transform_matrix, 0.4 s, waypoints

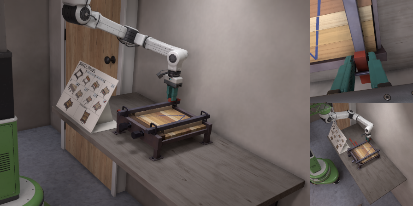R 760 -273 160, 0 0 -100, 0 100 0, 28. Base. Camera -550 -1696 842, 60 72 -35, 78 -62 8
matrix: -1.000 0.002 0.000 0.760 0.002 1.000 0.002 -0.273 0.000 0.002 -1.000 0.160; gripper: 0.028
base: 0.000 0.000 0.000

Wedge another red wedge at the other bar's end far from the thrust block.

matrix: -0.970 0.243 -0.005 0.747 0.243 0.970 0.005 -0.254 0.006 0.004 -1.000 0.199; gripper: 0.031
base: 0.000 0.001 0.000
